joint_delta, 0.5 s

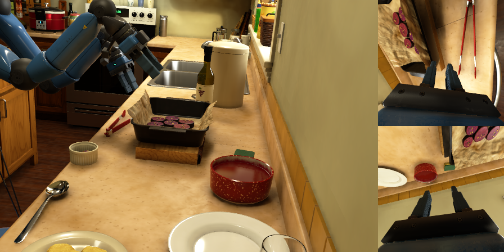R joints 2 59 78 5 -93 2, 808 -225 1226, 70 5 -71, 0 100 7, 50. L joints -7 33 106 2 -108 72, 654 139 1071, 50 -10 -86, -76 41 -50, 26. Torso joints 672. Camera 1005 -1408 1478, -7 94 -33, 99 10 7

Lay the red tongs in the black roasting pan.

L497421549561474699500
